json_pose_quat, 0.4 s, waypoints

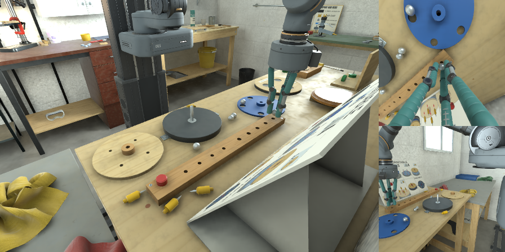R 650 79 910, -1 -1 -100, 0 100 -1, 18. Base. Camera 911 -472 1213, -66 52 -54, 63 77 -3
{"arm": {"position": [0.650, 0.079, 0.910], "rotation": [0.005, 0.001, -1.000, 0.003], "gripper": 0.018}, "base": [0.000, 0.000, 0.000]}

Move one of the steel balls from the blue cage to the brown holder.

{"arm": {"position": [0.651, 0.080, 0.896], "rotation": [0.001, -0.002, -1.000, 0.001], "gripper": 0.033}}
